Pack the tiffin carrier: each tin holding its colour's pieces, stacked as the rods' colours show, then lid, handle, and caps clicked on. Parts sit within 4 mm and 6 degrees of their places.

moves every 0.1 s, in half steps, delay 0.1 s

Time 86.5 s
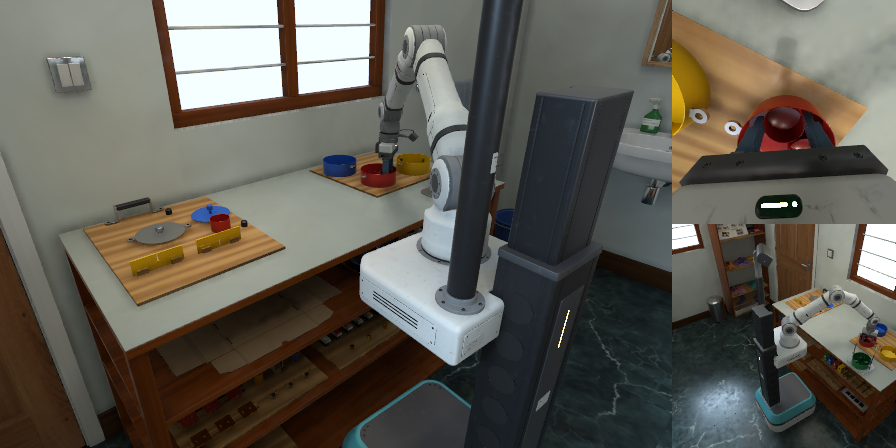C526 R546627614500600501467501406055e556515538

hold
R500502498500500500510
R500502498500500500507
hold
R500500500
R500488500
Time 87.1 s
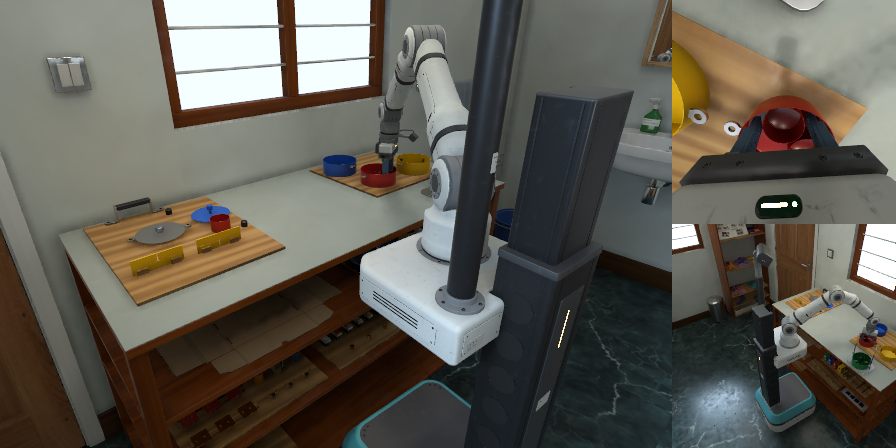C526 R546628614500600501467501406065e556515538

R500468500
R498452500
R496446498
R479452486500502500512
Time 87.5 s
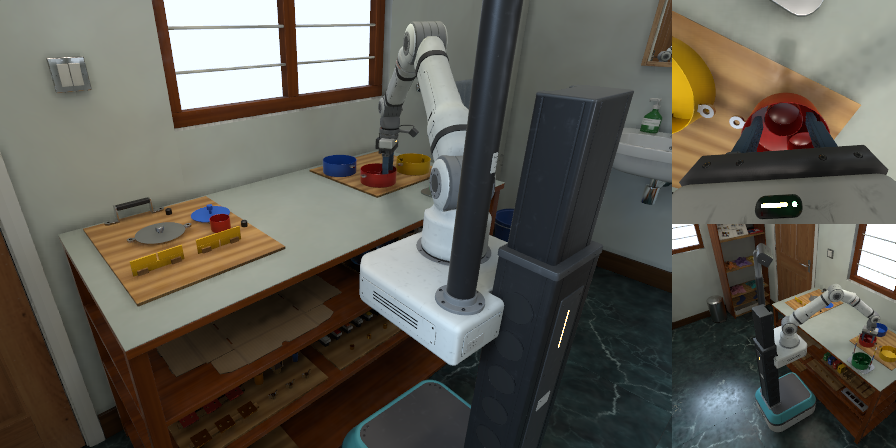C526 R546622614500600502467501406062e557513536

R454464467500506500500
R430476447500510500500
R410484435500512500500
R401488429500512500500
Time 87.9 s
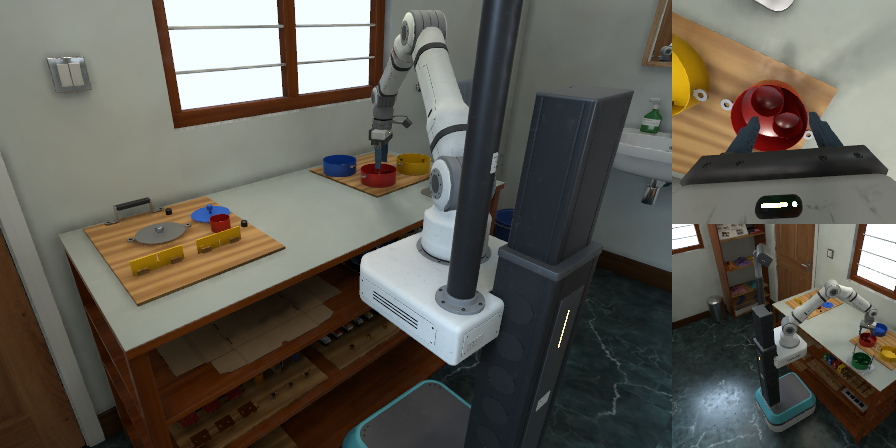C526 R537614607500600502463502407074e553506529

R397492424498512500500
R397492424498514502500
R397494426500514502500
R397496426500512500500
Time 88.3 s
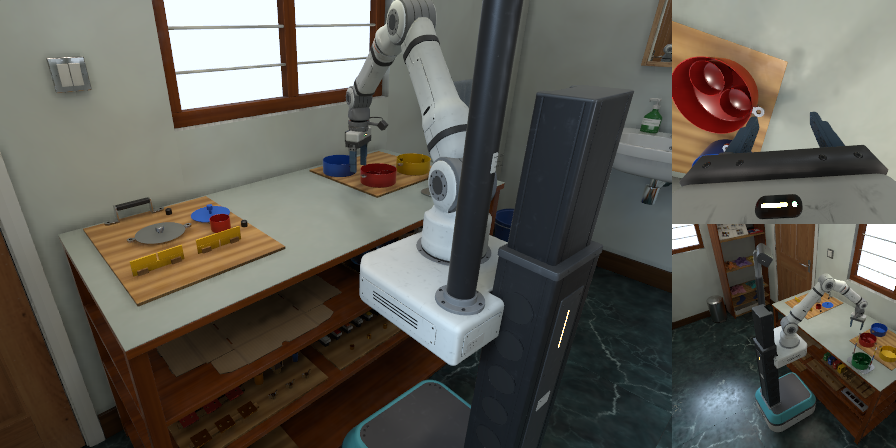C526 R516612592500600501454501411074e543501520

R397498426498512500500
R397498426498512500500
R399498426500514502500
R397498424500514502500
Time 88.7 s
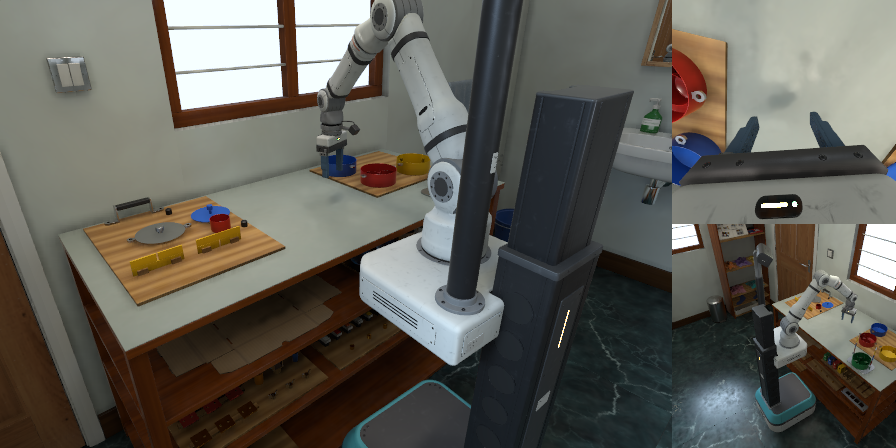C526 R494612576500600501446501416074e534498512

R397500426500512502500
R397502426498512500500
R397504426498512500500
R397504426500512502500
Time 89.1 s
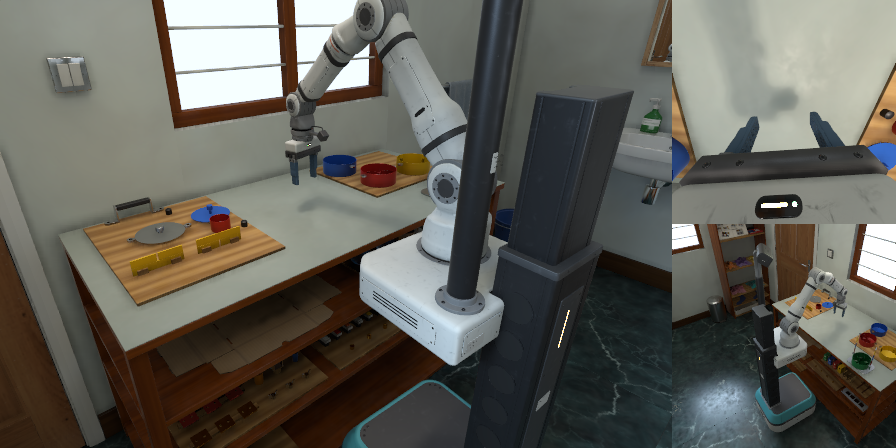C526 R472612560500600501438501421074e524499505

R397504426500512502500
R397504426500514502500
R397506426500514500500
R397510426500512500500
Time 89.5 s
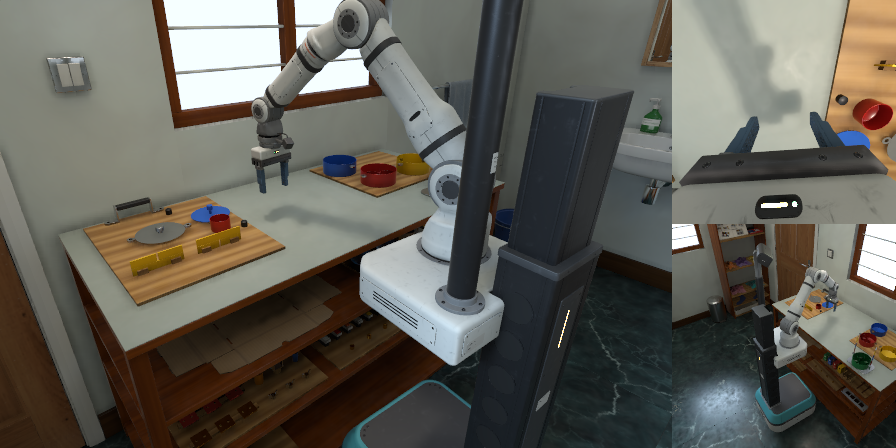C526 R450613544500600501431501428074e513502499

R397512426500512502500
R403512429498512502500
R410514435498512502500
R426518448500510502500
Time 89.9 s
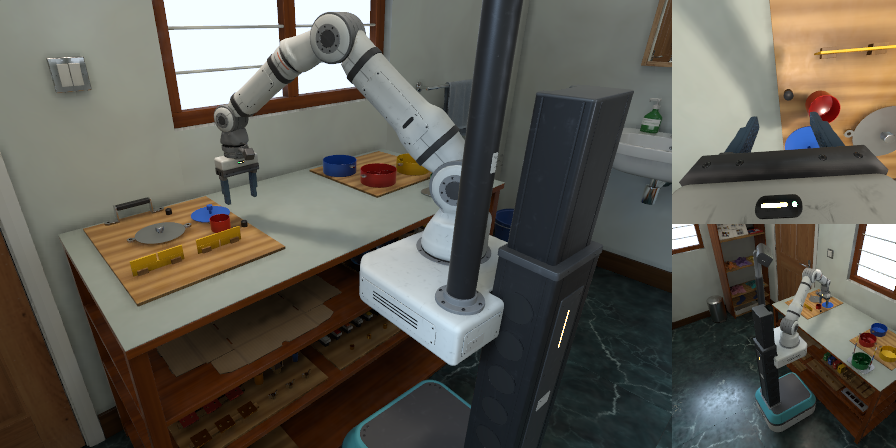C526 R428615528500600501424500434074e500510493

R448520464
R473516480500502500500
R491508491
hold
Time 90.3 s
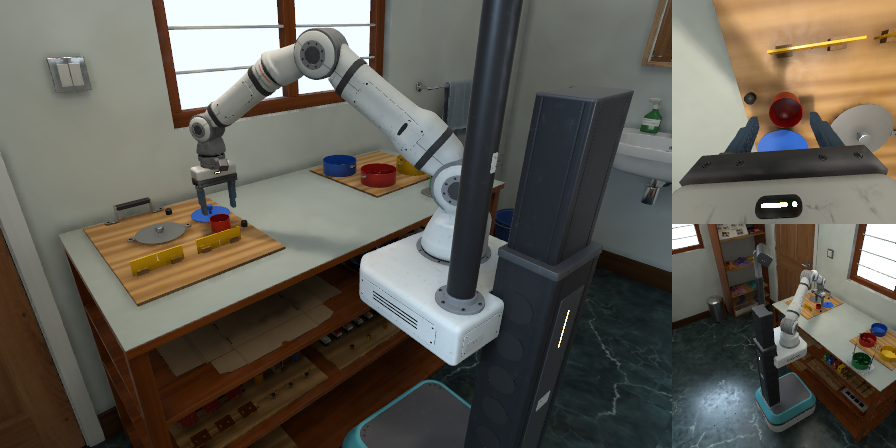C526 R417619520500600501421500438074e493516490

hold
hold
R500518502
R500538502
R500544500
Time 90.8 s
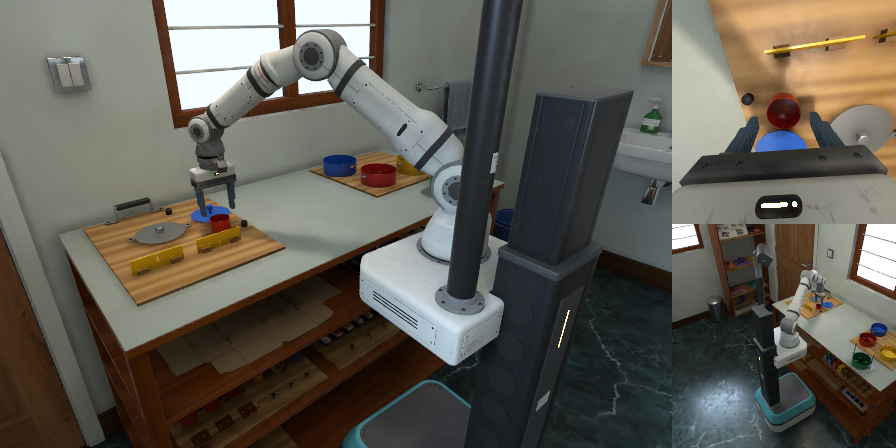C526 R416620520499600501421500438074e492517490

R500534500
R502516500
hold
R500500500
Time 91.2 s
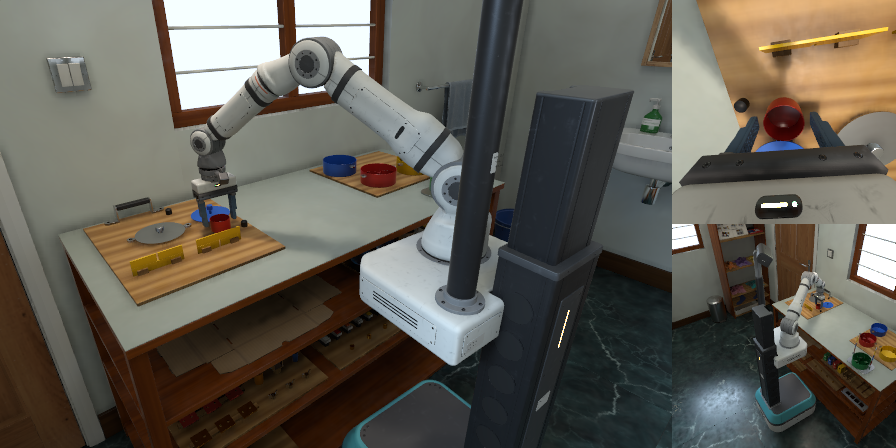C526 R416627520500600501421500438074e490520491

R500500500500502500473
hold
hold
hold
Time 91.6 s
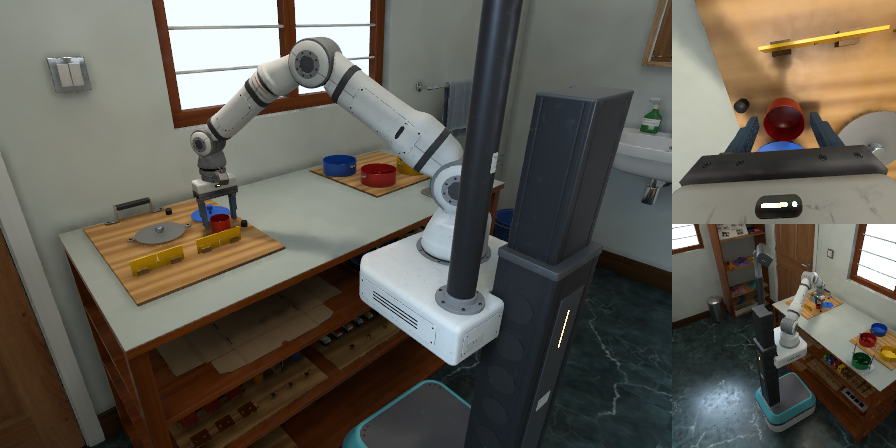C526 R416627520500600501421500439065e490520491

hold
hold
hold
hold
R504480502
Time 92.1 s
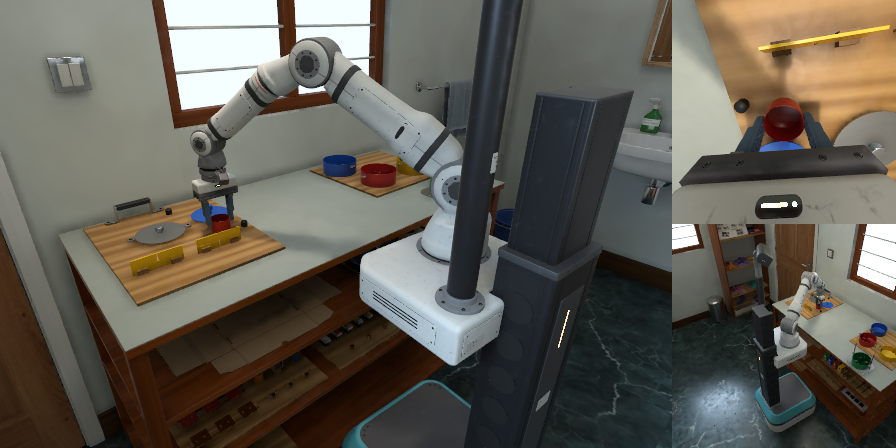C526 R416627520500600501421500439055e490520491

R513460511
R536444531500504502500
R556442550500506500500
R575448566500508500500
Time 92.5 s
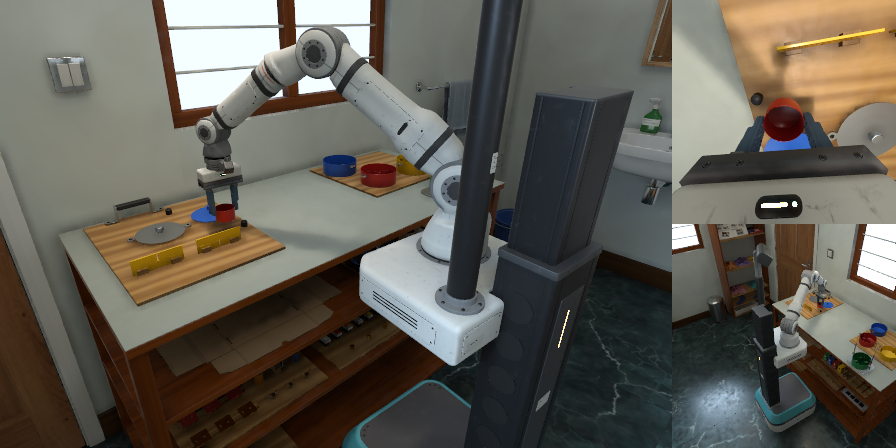C526 R421619524499600501420499440055e494515491

R587456575500510500500
R592466579500512500500
R594472581500510498500
R594478581500510498500
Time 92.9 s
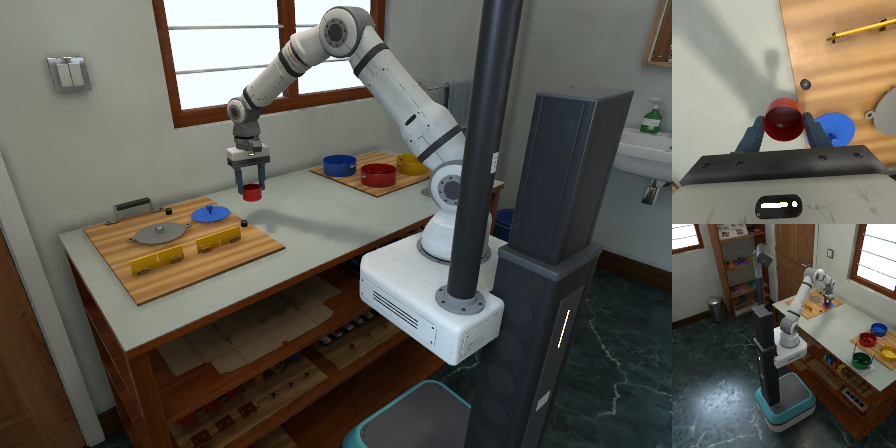C526 R440611540499600501416499446055e507506497

R594482581500512498500
R594486581500512500500
R594488583500510500500
R596490583500510498500
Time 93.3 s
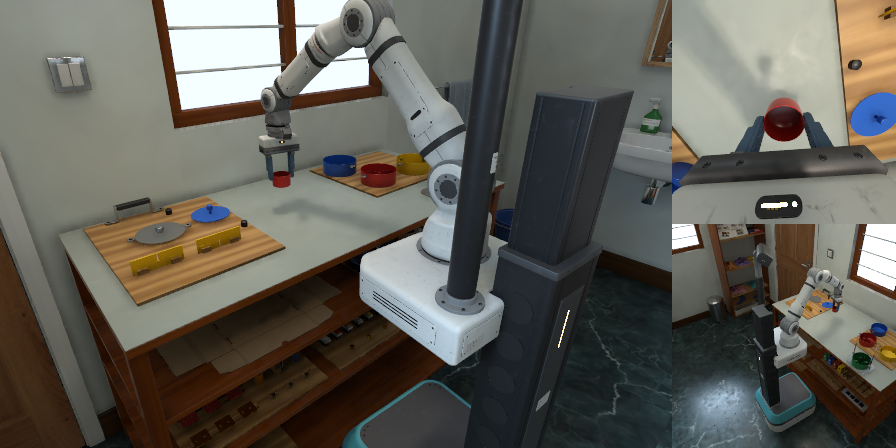C526 R462607560499600500411499454055e520501505

R596492583500512498500
R596494581502512500500
R596496583502510500500
R596496583500510498500
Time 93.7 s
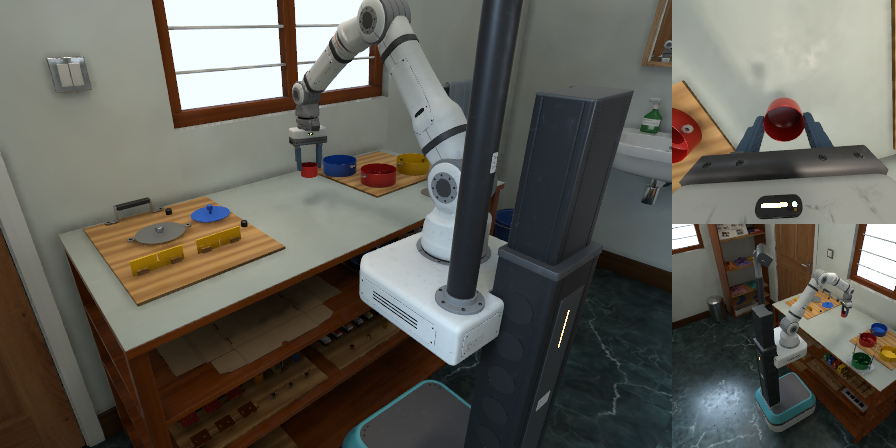C526 R483606578499600501408499461055e530500512

R594498583500512498500
R594502581500512500500
R596504581500510500500
R596504583502510498500
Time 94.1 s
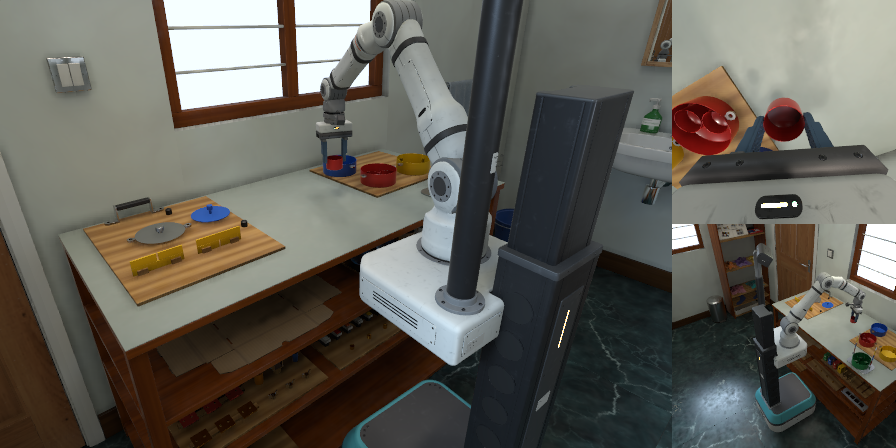C526 R500606593499600500405499468055e536502519

R594506583502510498500
R594508583500512500500
R594512581500512500500
R589516577502510500500
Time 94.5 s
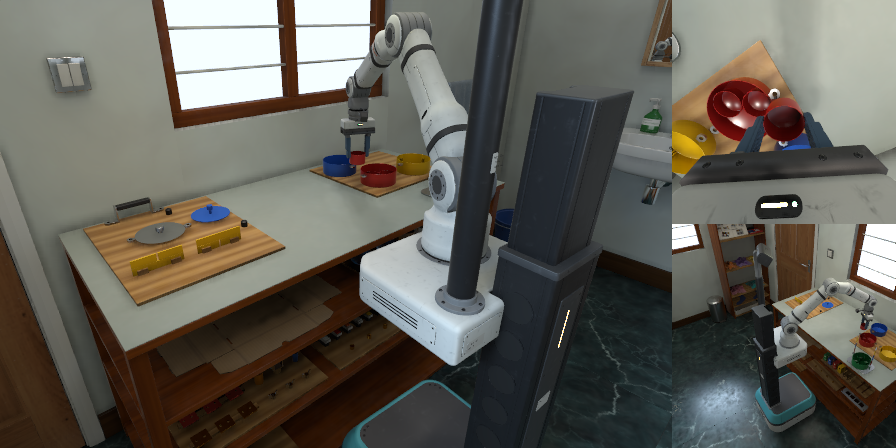C526 R521607611500600500403500476055e544508529

R577518566502508498500
R557518548500506498500
R536518531500504500500
R515512515
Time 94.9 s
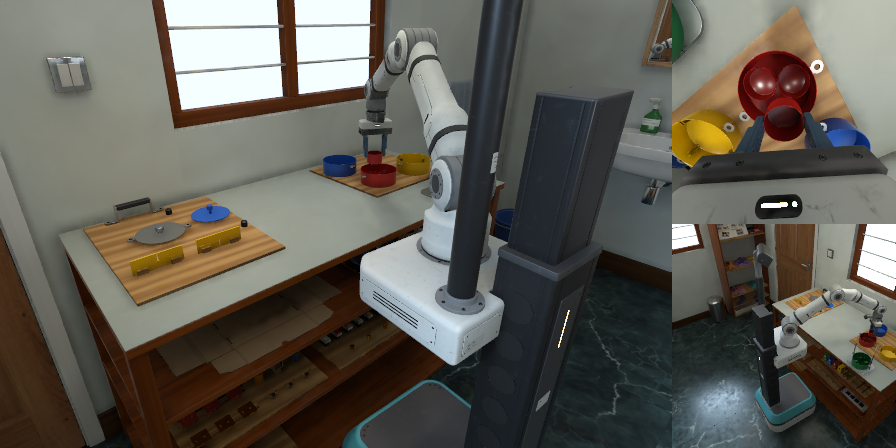C526 R535611624500600500402500481055e551517539

hold
hold
hold
hold
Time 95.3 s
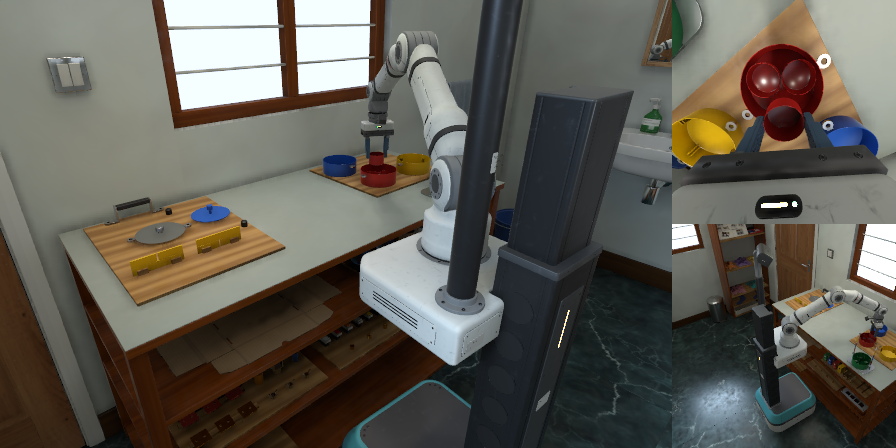C526 R536612625500600501402500482055e552519540

R502518500
R502538498
R502552498500502498500
R500554500
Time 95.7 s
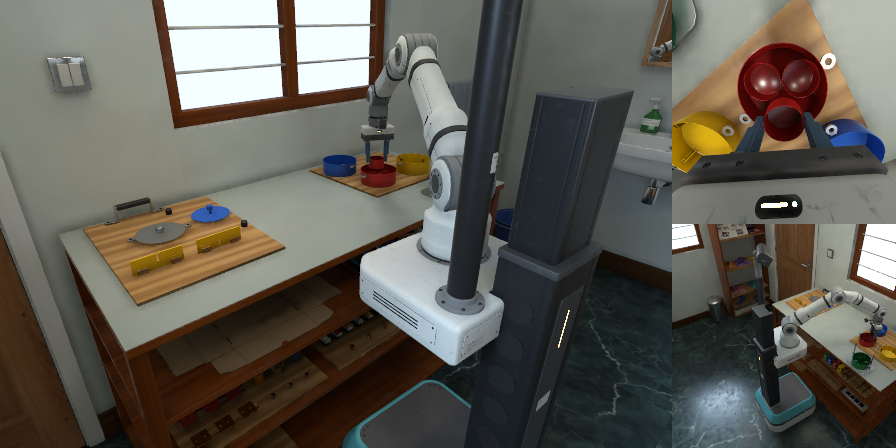C526 R537618625500600501402500482055e552520541

R498546500
R500534500
R500518500
hold
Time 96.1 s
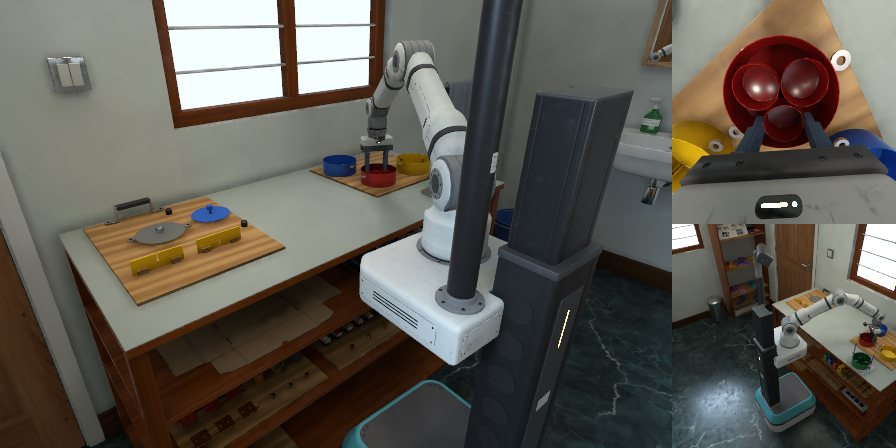C526 R536627625501600501402501482055e551524544

hold
R500500500500500500510
R500500500500500500507
hold
hold
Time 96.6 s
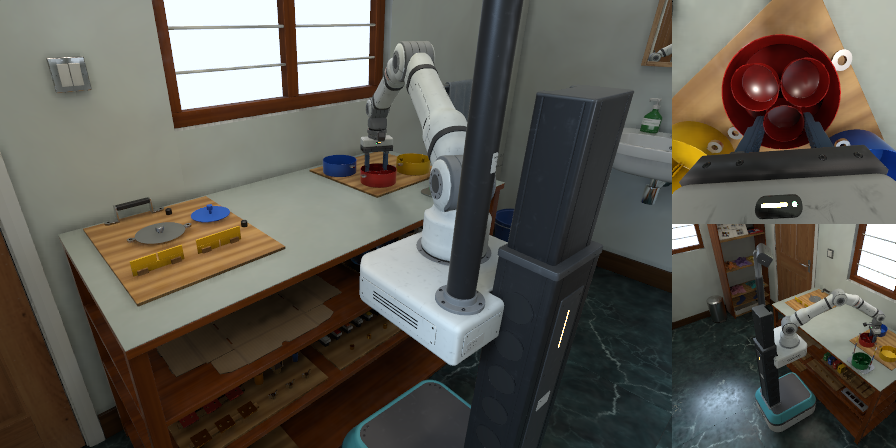C526 R536627625501600501402501482059e551525544

R502490498
R502474498
R500458500
R496450502500504500500
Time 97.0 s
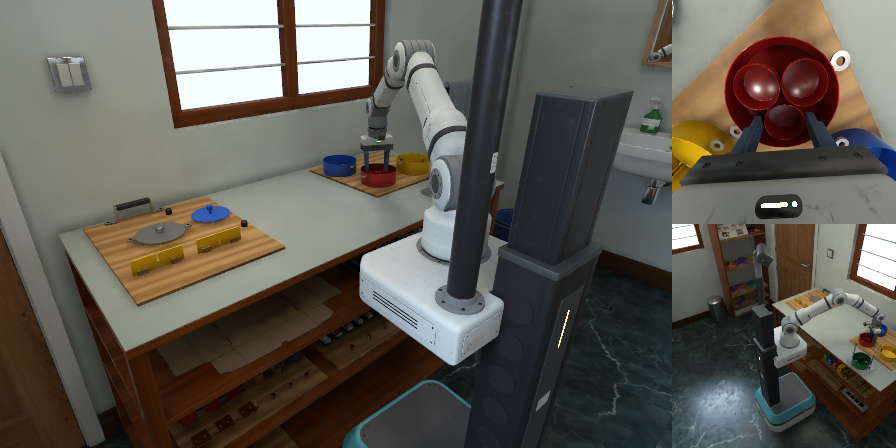C526 R537625625501600501402501482062e552523543

R490458499500514500460
R482474499500528500460
R472488498500544502460
R464494499500556502460
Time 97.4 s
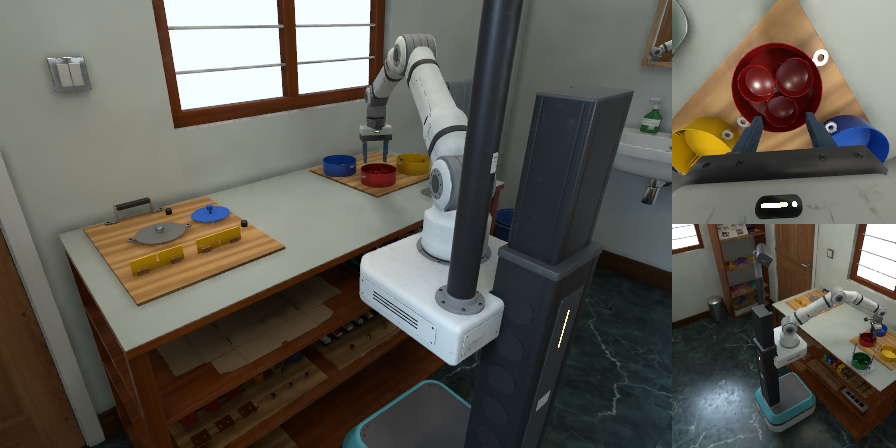C526 R535616625501600501400501493058e551520541

R462496499500560500465
R464500499500558500500
R472504498500546500500
R480506499500532500500
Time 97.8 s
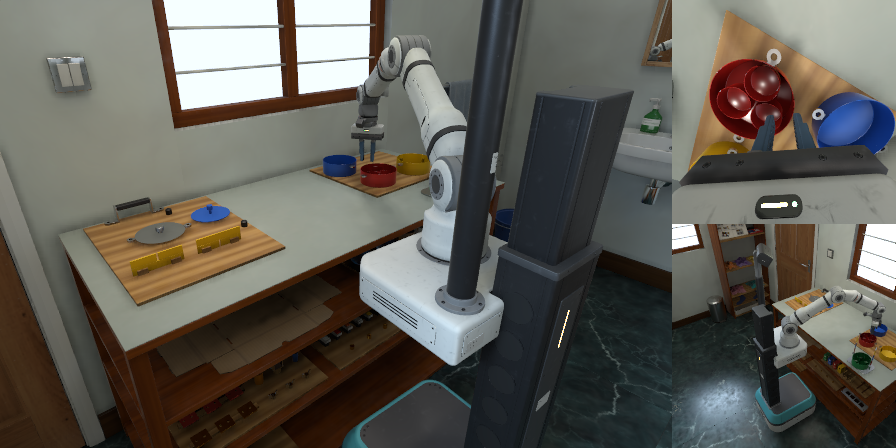C526 R527615625500600501406500534022e547521541

R488506499500520500500
hold
hold
hold
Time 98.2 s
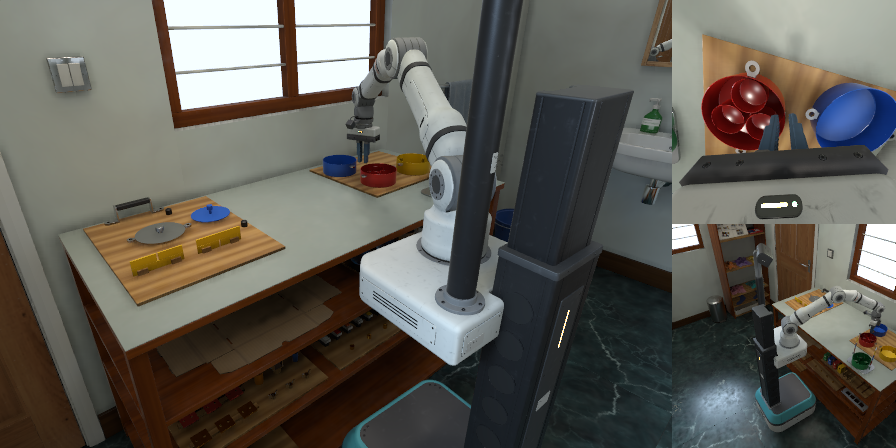C526 R524617625500600501413500549014e546522541

R500520500
R500542500
R500548500
R500536500
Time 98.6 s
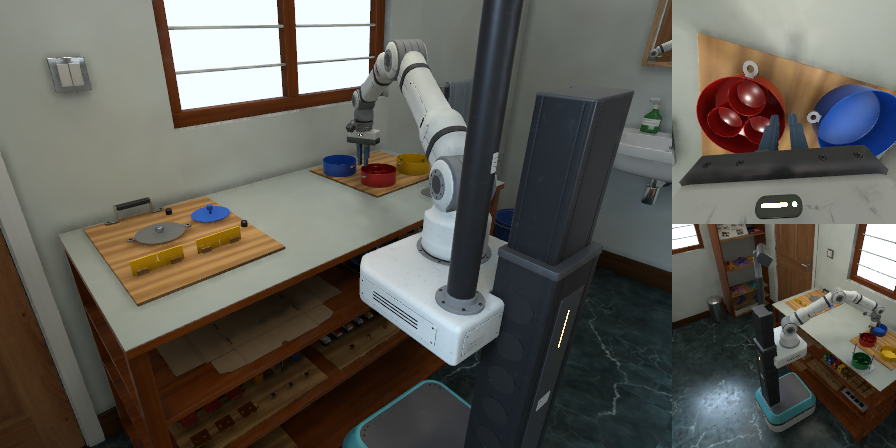C526 R524621625500600501413500549014e545524542

R500520498
R500508498
hold
R500498500500500500486
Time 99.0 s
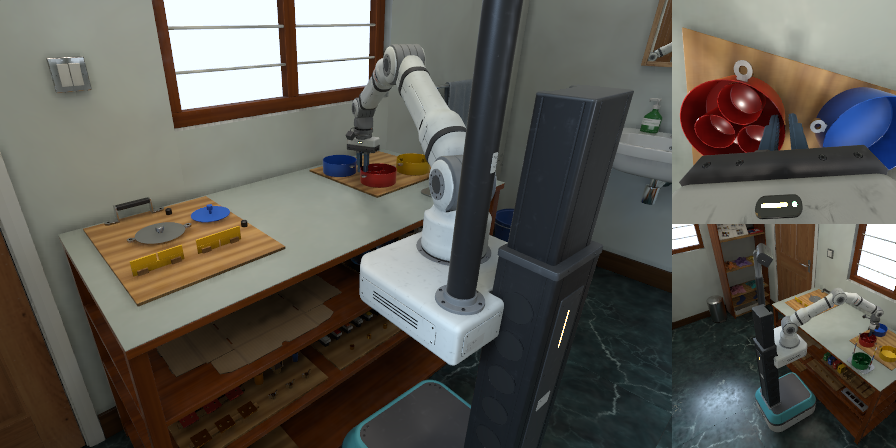C526 R524626624500600501413500549014e545526544

hold
R500500500
hold
hold
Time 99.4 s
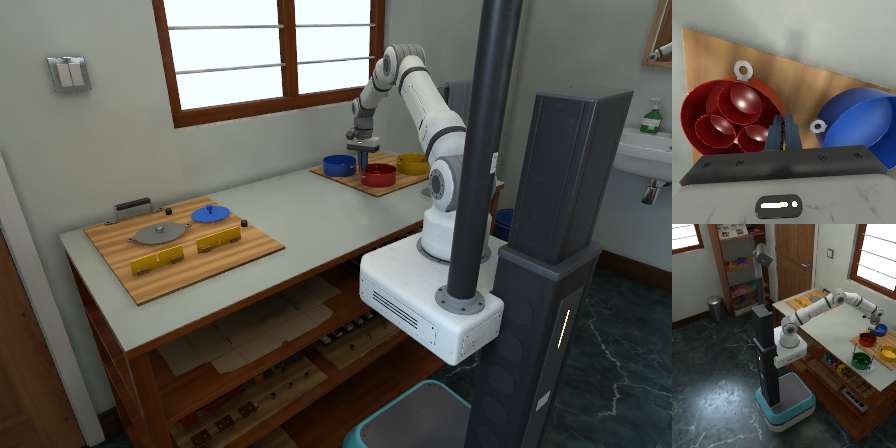C526 R524626625500600501413500549003e545526544

hold
R502482500
R506462500
R516432503
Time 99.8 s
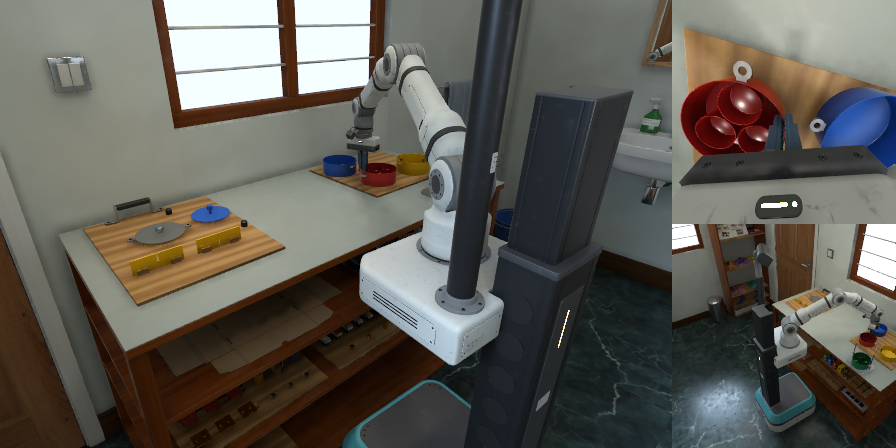C526 R524624625500600501413499549003e545526543

R526412504
R544396507500502498500
R560392506
R576394504
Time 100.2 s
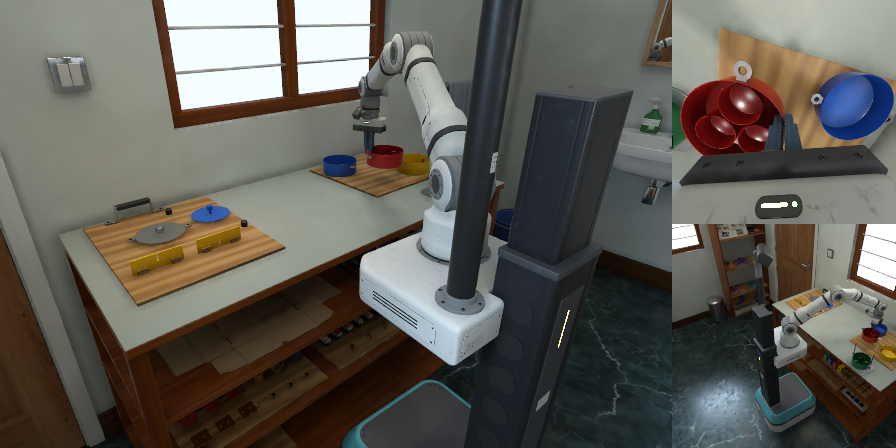C526 R531606626500600501413499550003e549519540

R586400500
R595406493498502500500
R597414483
R600422471
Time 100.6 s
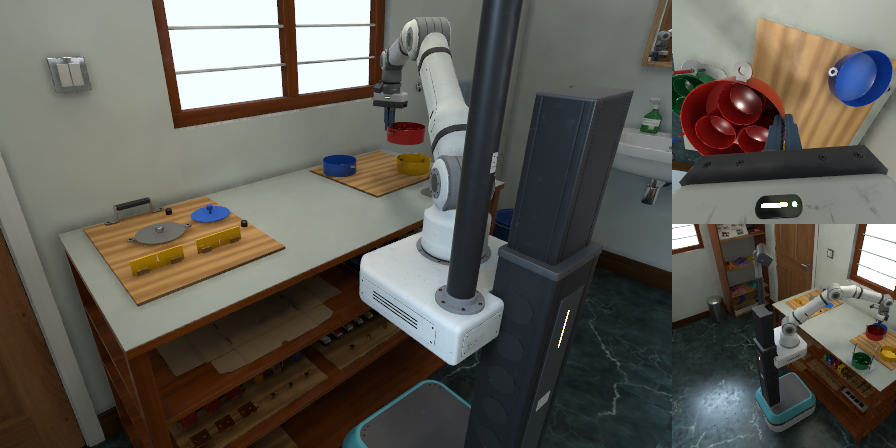C526 R550586625499600501414499550003e558511535

R599426459500502498500
R598434445
R593444435498502498500
R581460434
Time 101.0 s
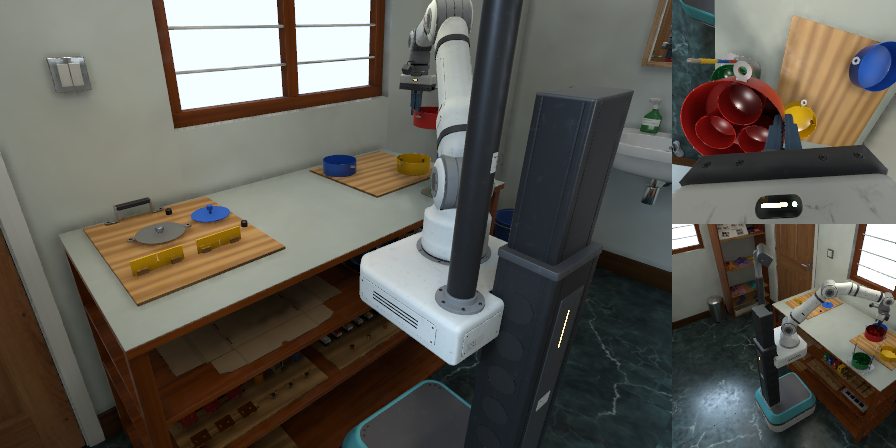C526 R571571616499600501414499551003e568501525

R565474439
R544492451
R526504468
R511508485498502498500
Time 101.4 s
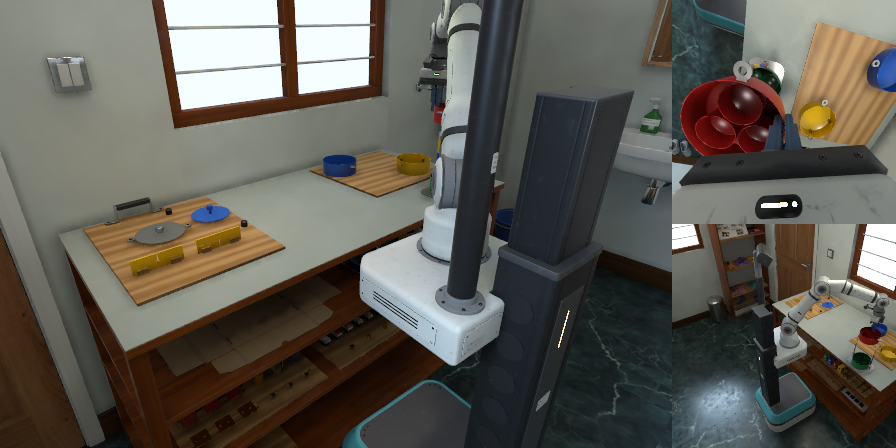C526 R583567604500600501414499551003e573493514

hold
R500498498
hold
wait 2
R500512500
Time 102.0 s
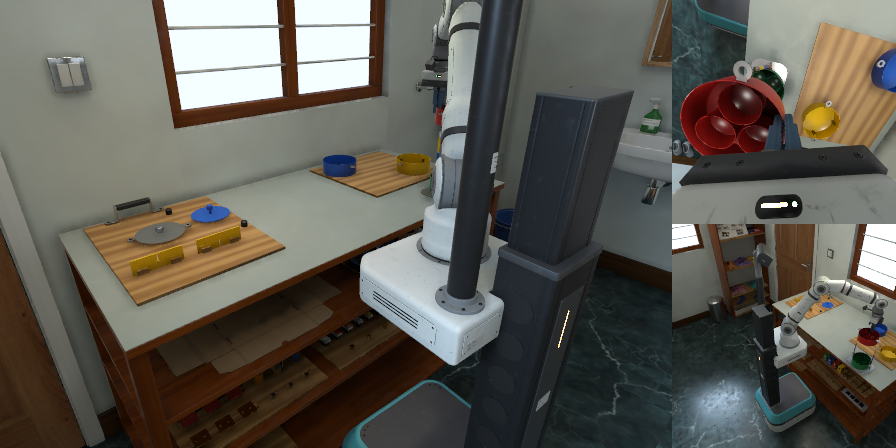C526 R584568603500600501415500552003e573492512

R502528500
R502538500
R502540498500498498500
R502538498
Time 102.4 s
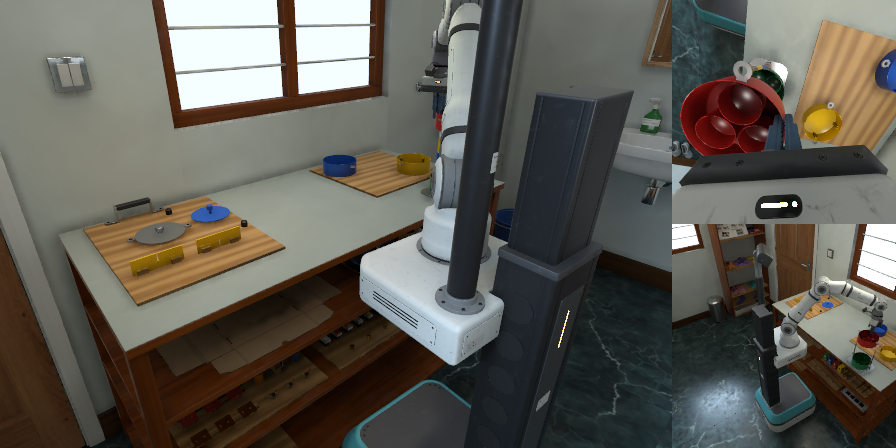C526 R584574603500600501415500552003e573493514

R500532498500500498500
R500524498
R500516498
R500508500
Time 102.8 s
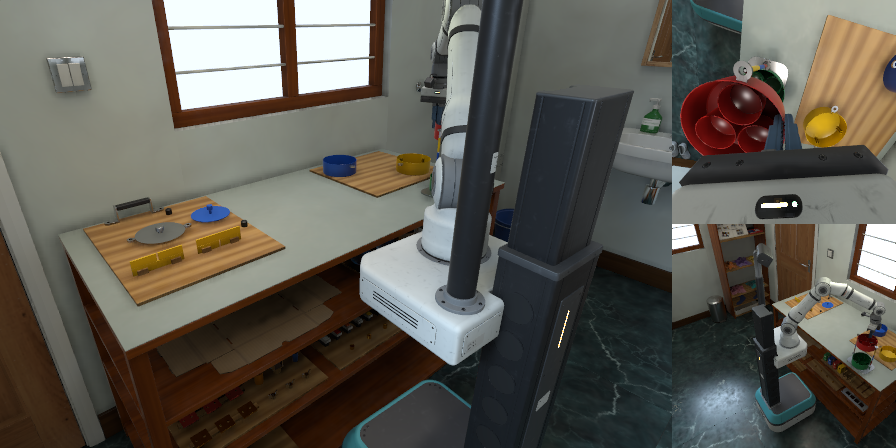C526 R584582603500600501414500552003e574494515

hold
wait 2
R502496498
hold
hold
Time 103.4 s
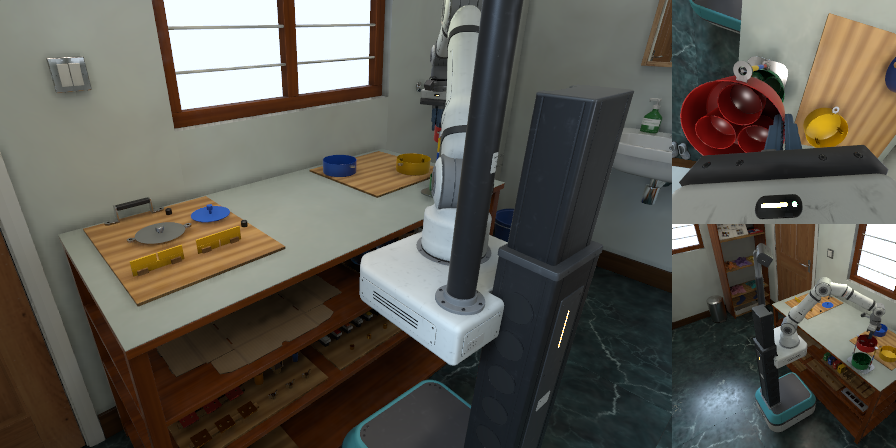C526 R584583603500600501414500552003e574494515

R502496496
hold
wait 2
R502512498
R502528498
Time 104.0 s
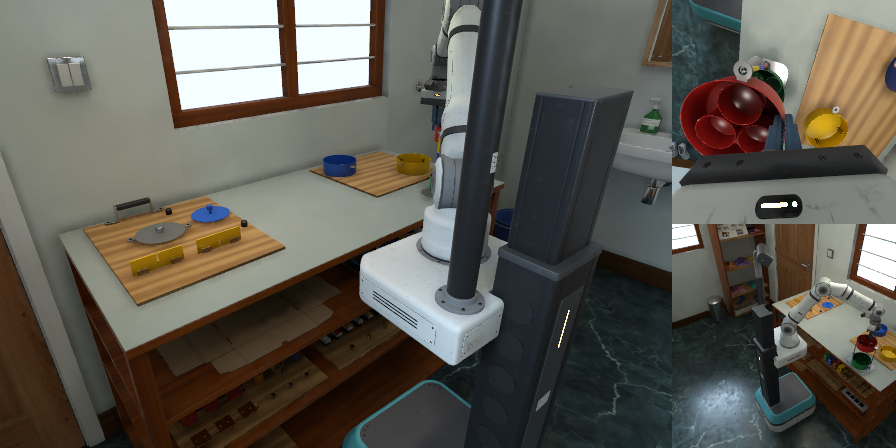C526 R584583603500600501414499552003e574494515

R502542498
R502546498
R500546498
R502548498498500498500
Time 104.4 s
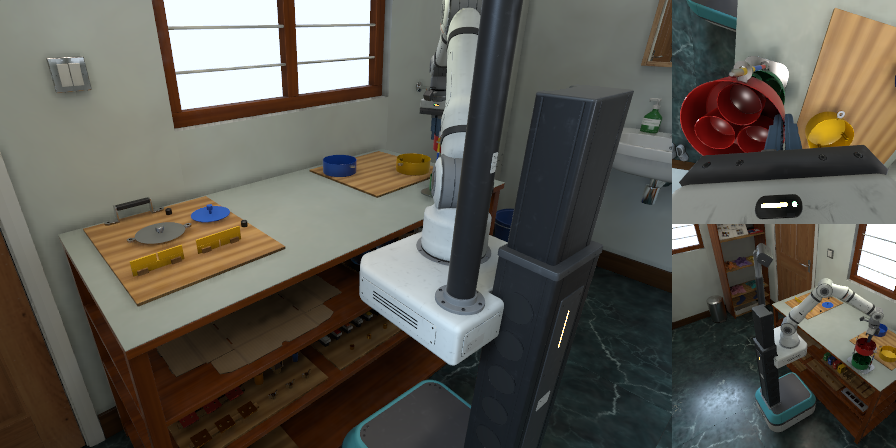C526 R584592603500600501414500552003e574496518

R502548498
R500546498
R500546498
R500546498
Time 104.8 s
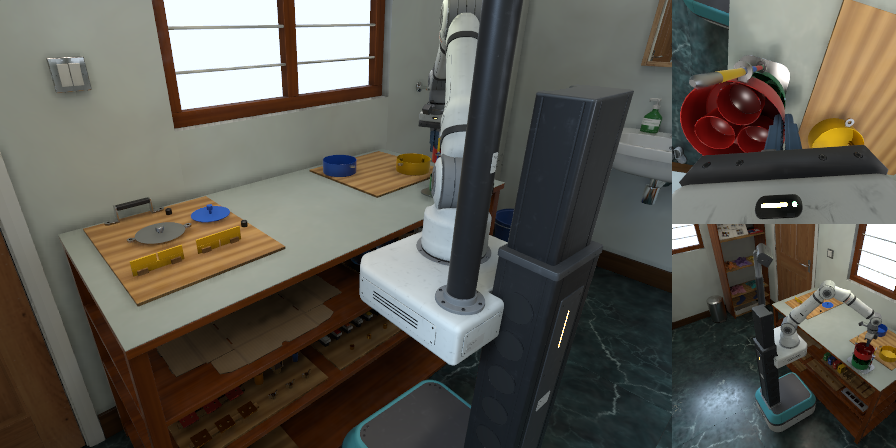C526 R584604603500600501414500551003e574499522

R500544498
R502540498
R502532498
R500522498
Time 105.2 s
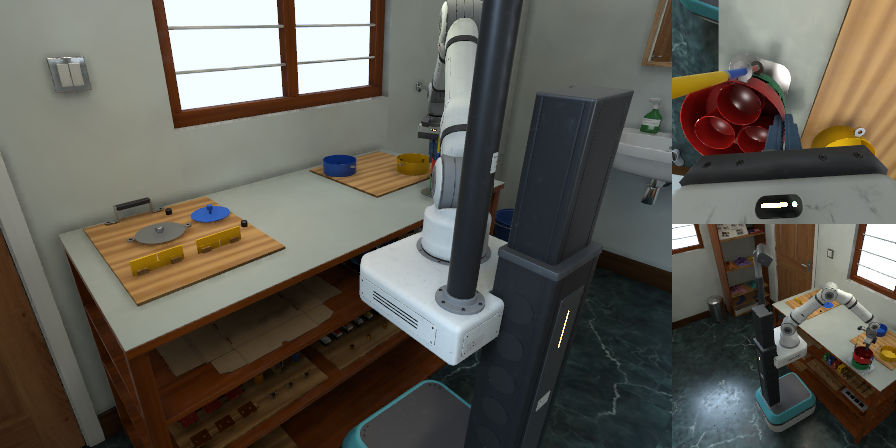C526 R584612603500600501414500551003e575502525

R500508498
R500500498
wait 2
R502498500
R502496500
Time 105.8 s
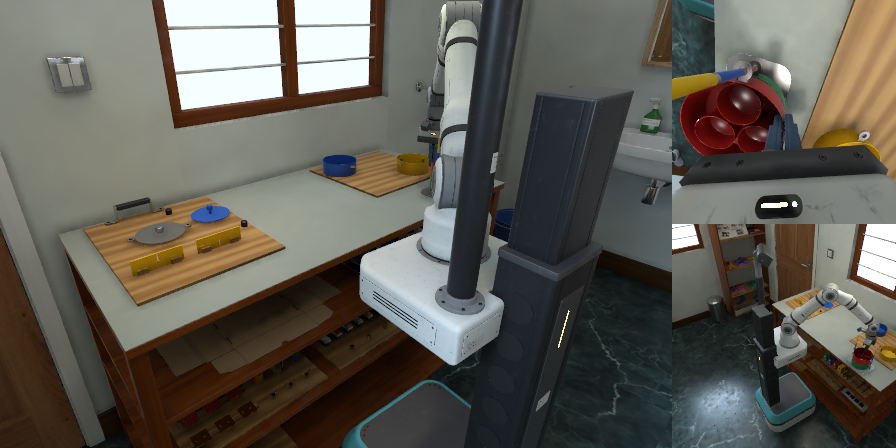C526 R584614603501600501414500552003e575503527

hold
R500500500500500500510
R500500500500500500509
hold
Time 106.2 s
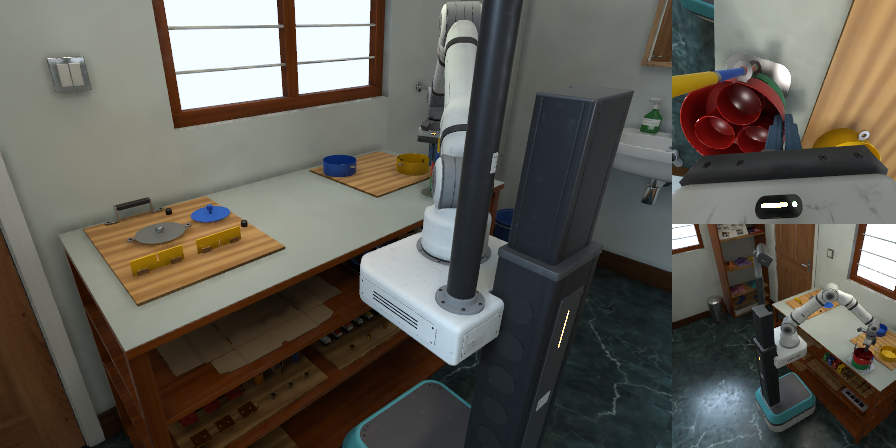C526 R584614603500600501414500552003e575503527

hold
R500498500
R500480500
R498460500
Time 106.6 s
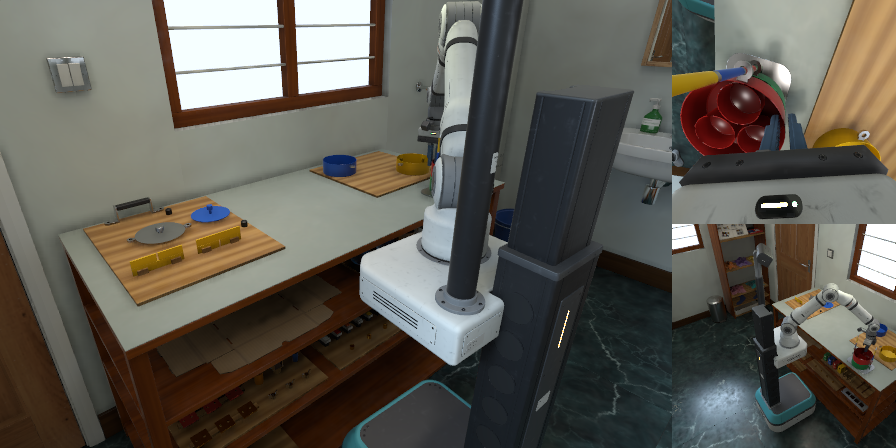C526 R584614603501600501414500552012e575503527

R492450497
R478454496500498500524
R446468494502496500500
R415482490502494498500
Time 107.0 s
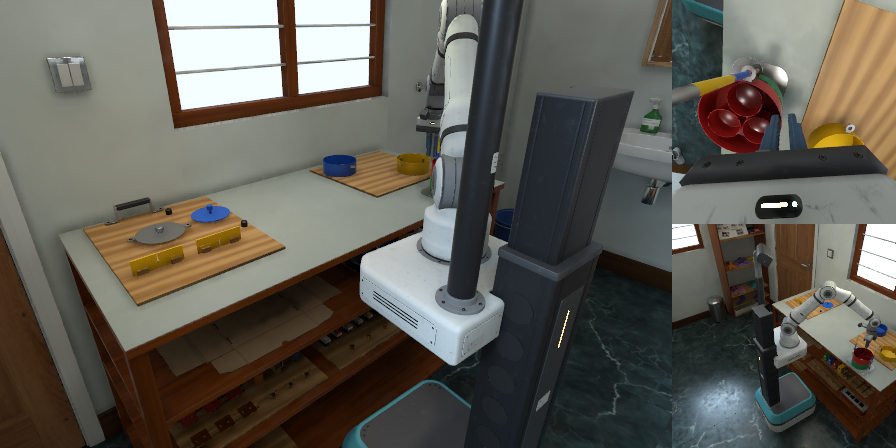C526 R579604603501600501414500550013e572499522

R391492484502494498500
R379496483502492498500
R375500479502492498500
R373500477502492500500
